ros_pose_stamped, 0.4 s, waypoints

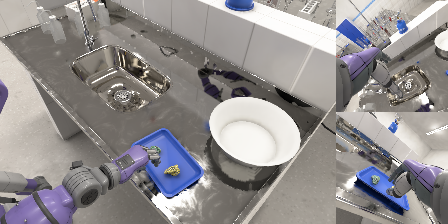R 364 -373 916, 50 -3 -87, 87 -4 50, 21, tips 14 28 124, 22 65 126, 4 64 126, -12 65 122. L 481 -13 1349, 0 0 -100, -100 0 0, 96, tips 15 12 123, 21 -106 124, 4 -106 125, -13 -107 122. Camera 138 -692 1556, 48 49 -73, 72 -70 1
right_pose: {position: {x: 0.3640, y: -0.3729, z: 0.9162}, orientation: {x: 0.700, y: 0.665, z: 0.177, w: 0.188}}
right_gripper: {position: 0.0215}
right_thumb: {thumb_x: 0.0143, thumb_y: 0.0282, thumb_z: 0.1237}
right_index: {index_x: 0.0221, index_y: 0.0651, index_z: 0.1262}
right_middle: {middle_x: 0.0036, middle_y: 0.0642, middle_z: 0.1256}
right_ring: {ring_x: -0.0124, ring_y: 0.0646, ring_z: 0.1217}
left_pose: {position: {x: 0.4811, y: -0.0127, z: 1.3491}, orientation: {x: -0.707, y: 0.707, z: -0.001, w: 0.000}}
left_gripper: {position: 0.0960}
left_thumb: {thumb_x: 0.0151, thumb_y: 0.0120, thumb_z: 0.1231}
left_index: {index_x: 0.0211, index_y: -0.1057, index_z: 0.1242}
left_middle: {middle_x: 0.0040, middle_y: -0.1062, middle_z: 0.1253}
left_ring: {ring_x: -0.0125, ring_y: -0.1069, ring_z: 0.1215}

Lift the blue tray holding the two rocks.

right_pose: {position: {x: 0.3638, y: -0.3727, z: 0.8751}, orientation: {x: 0.700, y: 0.666, z: 0.177, w: 0.188}}
right_gripper: {position: 0.0203}
right_thumb: {thumb_x: 0.0153, thumb_y: 0.0298, thumb_z: 0.1247}
right_index: {index_x: 0.0210, index_y: 0.0639, index_z: 0.1256}
right_middle: {middle_x: 0.0038, middle_y: 0.0634, middle_z: 0.1252}
right_ring: {ring_x: -0.0124, ring_y: 0.0648, ring_z: 0.1217}
left_pose: {position: {x: 0.4811, y: -0.0126, z: 1.3493}, orientation: {x: -0.707, y: 0.707, z: -0.001, w: 0.000}}
